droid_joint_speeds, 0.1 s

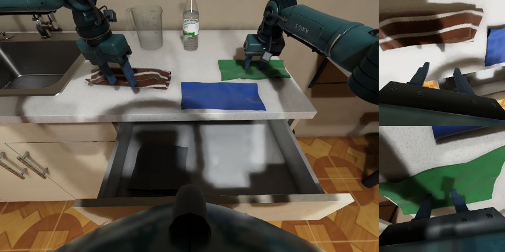R joints 91 18 -91 36 -95 71 -161, 712 -233 926, 34 0 -94, 0 100 0, 45. L joints 117 36 -119 85 -64 72 20, 539 190 981, 8 -14 -99, -35 -93 10, 60. Torso joints 342. Base. Head 0 48. Camera 107 0 1268, 67 0 -74, 0 -100 0

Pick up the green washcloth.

[0.02, -0.07, 0.00, -0.13, 0.02, 0.07, -0.07, 0.66, 0.00, 0.00, 0.00, 0.00, 0.00, 0.00, 0.00, 0.45, 0.000, 0.000, 0.000, 0.00, 0.00, 0.00]
